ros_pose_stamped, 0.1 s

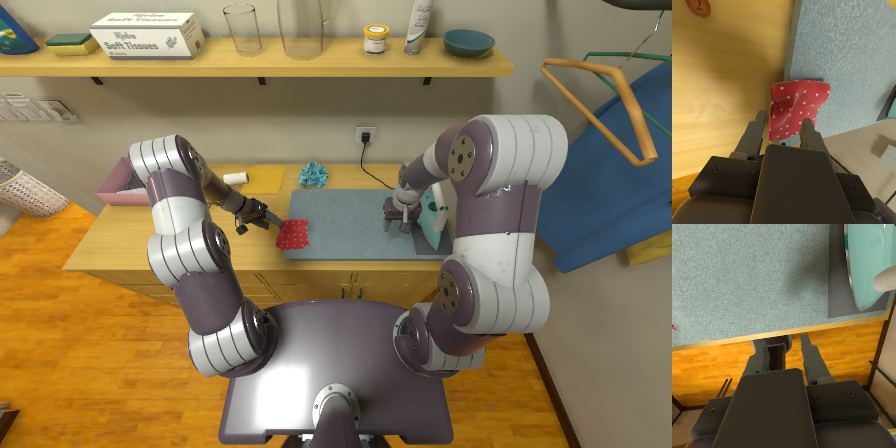R 392 -187 1071, 0 -1 -100, 3 -100 1, 46. L 462 239 977, 8 -49 -87, -3 -87 49, 50. Base. Head 0 57. Camera 12 0 1679, 54 0 -84, 0 -100 0
right_pose: {position: {x: 0.3918, y: -0.1868, z: 1.0710}, orientation: {x: 1.000, y: 0.013, z: 0.002, w: 0.003}}
right_gripper: {position: 0.0460}
left_pose: {position: {x: 0.4618, y: 0.2389, z: 0.9771}, orientation: {x: 0.966, y: -0.005, z: 0.042, w: 0.254}}
left_gripper: {position: 0.0500}
base: {forward: 0.0000, left: 0.0000, turn_left: 0.000}
head: {pan: 0.001, tilt: 1.000}

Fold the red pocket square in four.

right_pose: {position: {x: 0.3921, y: -0.1865, z: 1.0710}, orientation: {x: 1.000, y: 0.013, z: 0.002, w: 0.003}}
left_pose: {position: {x: 0.4653, y: 0.2365, z: 0.9866}, orientation: {x: 0.974, y: -0.064, z: 0.035, w: 0.213}}
base: {forward: 0.0000, left: 0.0001, turn_left: 0.000}
